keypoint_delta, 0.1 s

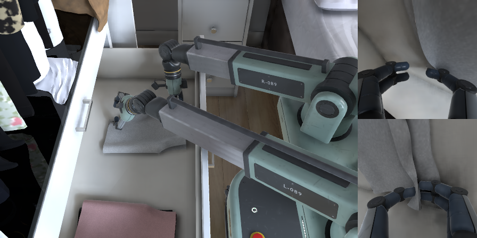R -10 1025 843, 11 92 -38, 7 38 92, 3, tips 0 -10 129, 12 10 130, -12 10 131. L -237 1007 832, -52 74 43, -11 44 -89, 30, tips 0 24 130, 12 -23 131, -12 -23 131. Camera 1383, -1 78 62, 100 1 0

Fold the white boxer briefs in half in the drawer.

R499500501502502503502498494t500501498i500499499m500499498 L500500500499502496500498504i500500500m500500500
